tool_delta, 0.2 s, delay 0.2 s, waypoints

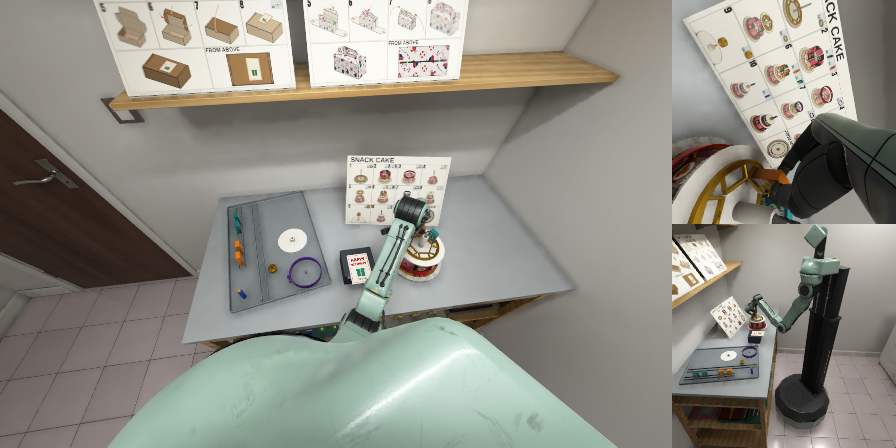R 312 656 500, 55 84 -7, 4 5 100, 3, tips 20 40 148, 21 71 150, 8 54 76, -14 52 68. Base. Head -43 52. Camera 1611, 0 79 62, 100 0 0

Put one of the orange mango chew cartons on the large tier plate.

R500500500500500500497t501505499i501495499m500500500r500499500 B500500499
